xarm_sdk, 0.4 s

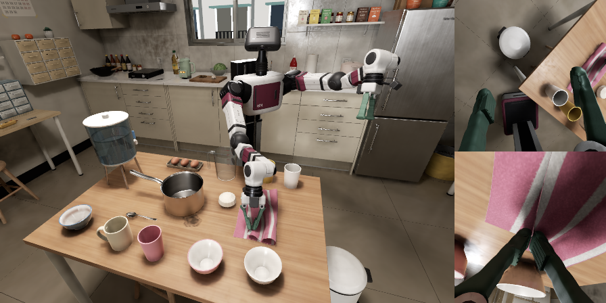R 610 -418 33, 34 -25 -91, 50 87 -5, 1. L 617 96 361, 23 -24 -94, 22 -93 29, 100. Camera 1087 -750 687, -77 39 -50, 47 88 -3
right.set_servo_cartesian([610.1, -418.1, 33.3, -176.7, 24.4, 151.5])
right.set_gripper_position(7)
left.set_servo_cartesian([616.8, 95.7, 361.5, 163.1, -9.2, 16.3])
left.set_gripper_position(850)

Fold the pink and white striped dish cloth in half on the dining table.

right.set_servo_cartesian([593.7, -442.9, 32.5, -178.9, 18.8, 150.7])
right.set_gripper_position(0)
left.set_servo_cartesian([616.9, 95.1, 361.5, 163.1, -9.3, 16.2])
